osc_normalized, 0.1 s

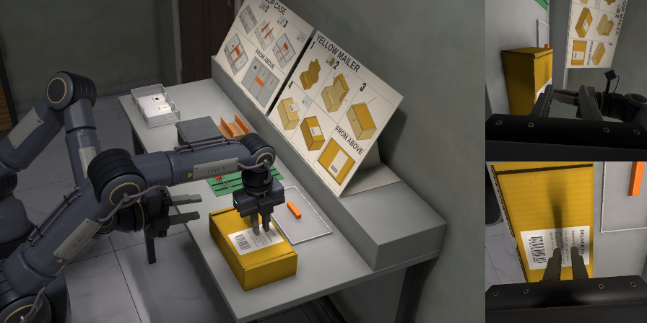R 632 -197 98, 8 0 -100, 100 0 8, 15. L 498 -114 143, 99 -1 -14, 14 0 99, 40. Base. Camera 144 -1170 1073, 33 74 -58, 91 -41 0

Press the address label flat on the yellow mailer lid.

[-0.061, 0.001, -0.026, 0.002, 0.042, 0.000, 0.49, -0.001, 0.006, 0.003, 0.000, 0.000, 0.000, 0.26, 0.000, 0.000, 0.000]
